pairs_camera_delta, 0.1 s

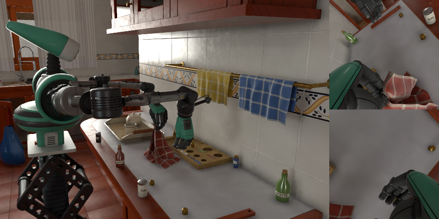R 65 125 1162, -33 47 82, 29 88 -39, 33, tips 15 22 125, 21 71 125, 4 71 125, -12 72 122, -28 74 110. L -43 91 1411, 1 97 23, -57 -18 80, 0, tips 11 -52 118, 20 -58 126, 3 -57 125, -13 -50 122, -28 -53 109. Base. Camera 591, -1 -97 -23

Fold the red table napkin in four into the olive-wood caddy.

R: position x=+0 y=+0 z=+0 thumb thumb_x=+0 thumb_y=+0 thumb_z=+0 index index_x=+0 index_y=+1 index_z=+0 middle middle_x=+0 middle_y=-1 middle_z=+0 ring ring_x=+0 ring_y=+0 ring_z=+0 little little_x=+0 little_y=+0 little_z=+0 | L: position x=+1 y=-25 z=-3 rotation rx=+0.0 ry=-5.7 rz=-1.3 thumb thumb_x=+8 thumb_y=-21 thumb_z=-13 index index_x=+0 index_y=+23 index_z=-10 middle middle_x=+2 middle_y=+10 middle_z=-5 ring ring_x=+0 ring_y=-1 ring_z=+0 little little_x=+0 little_y=+0 little_z=+0 | base forward=+0 left=+0 turn_left=+0.0
